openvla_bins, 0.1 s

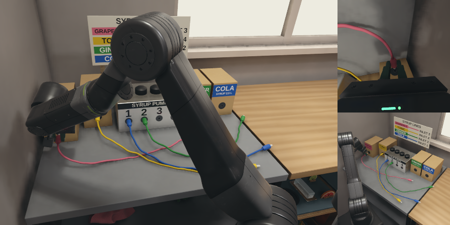R -369 84 840, -28 53 80, -95 -3 -31, 17. Camera 575, 5 -86 -51

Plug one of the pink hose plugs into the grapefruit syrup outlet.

126 126 132 129 129 130 1
